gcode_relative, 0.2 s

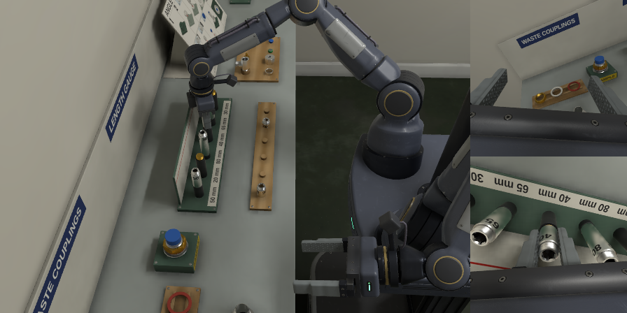R 590 -253 90, 0 0 -100, -30 95 0, 24. L 322 342 321, 98 -7 -21, -15 -89 -43, 110. Base. Camera 373 743 1047, 9 -66 -74, -100 -8 -5

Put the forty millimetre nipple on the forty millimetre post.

T1 G91 G1 X0.0 Y-0.1 Z0.0 A0.4 B0.1 C-23.8 S13.1
